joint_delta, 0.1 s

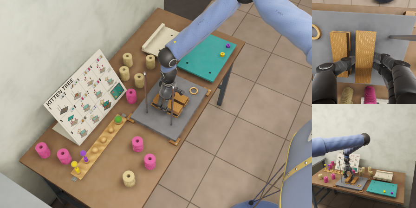R joints 90 43 -123 97 -59 -5 63, 739 -336 85, 1 -4 -100, 17 98 -4, 43, tips 0 -33 176, 15 32 178, -15 32 178. Torso joints 787. Base. Camera 425 587 1501, 22 -52 -83, -93 -37 -1

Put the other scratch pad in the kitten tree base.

R502461489493461464538485t500521493i500482495m500482495 B500500500
